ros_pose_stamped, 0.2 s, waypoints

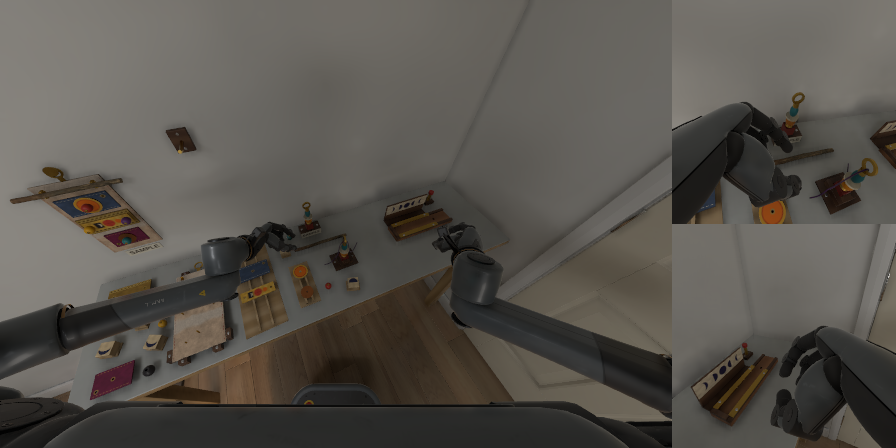R 495 -294 234, 61 23 -76, 47 -87 12, 6, tips 17 31 107, 25 62 109, 6 44 75, -13 40 67. L 522 137 176, 15 -71 -69, -94 -32 13, 17, tips 17 -24 123, 26 -69 125, 6 -44 75, -13 -40 67. Base. Head 0 50. Camera 127 0 729, 64 0 -77, 0 -100 0
right_pose: {position: {x: 0.4954, y: -0.2935, z: 0.2336}, orientation: {x: -0.904, y: -0.250, z: -0.346, w: 0.031}}
right_gripper: {position: 0.0058}
right_thumb: {thumb_x: 0.0172, thumb_y: 0.0306, thumb_z: 0.1073}
right_index: {index_x: 0.0253, index_y: 0.0623, index_z: 0.1091}
right_middle: {middle_x: 0.0056, middle_y: 0.0436, middle_z: 0.0751}
right_ring: {ring_x: -0.0131, ring_y: 0.0401, ring_z: 0.0669}
left_pose: {position: {x: 0.5223, y: 0.1373, z: 0.1757}, orientation: {x: 0.762, y: -0.514, z: 0.281, w: 0.274}}
left_gripper: {position: 0.0166}
left_thumb: {thumb_x: 0.0171, thumb_y: -0.0235, thumb_z: 0.1233}
left_index: {index_x: 0.0256, index_y: -0.0693, index_z: 0.1246}
left_middle: {middle_x: 0.0056, middle_y: -0.0439, middle_z: 0.0746}
left_ring: {ring_x: -0.0131, ring_y: -0.0404, ring_z: 0.0665}
base: {forward: 0.0000, left: 0.0000, turn_left: 0.000}
head: {pan: 0.001, tilt: 0.871}

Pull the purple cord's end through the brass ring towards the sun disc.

right_pose: {position: {x: 0.4955, y: -0.2938, z: 0.2333}, orientation: {x: -0.904, y: -0.250, z: -0.346, w: 0.031}}
right_gripper: {position: 0.0062}
right_thumb: {thumb_x: 0.0172, thumb_y: 0.0304, thumb_z: 0.1079}
right_index: {index_x: 0.0253, index_y: 0.0619, index_z: 0.1089}
right_middle: {middle_x: 0.0056, middle_y: 0.0436, middle_z: 0.0752}
right_ring: {ring_x: -0.0131, ring_y: 0.0401, ring_z: 0.0670}
left_pose: {position: {x: 0.5223, y: 0.1413, z: 0.1876}, orientation: {x: 0.760, y: -0.518, z: 0.280, w: 0.277}}
left_gripper: {position: 0.0164}
left_thumb: {thumb_x: 0.0174, thumb_y: -0.0237, thumb_z: 0.1234}
left_index: {index_x: 0.0260, index_y: -0.0692, index_z: 0.1247}
left_middle: {middle_x: 0.0056, middle_y: -0.0439, middle_z: 0.0747}
left_ring: {ring_x: -0.0131, ring_y: -0.0405, ring_z: 0.0665}
head: {pan: 0.002, tilt: 0.868}
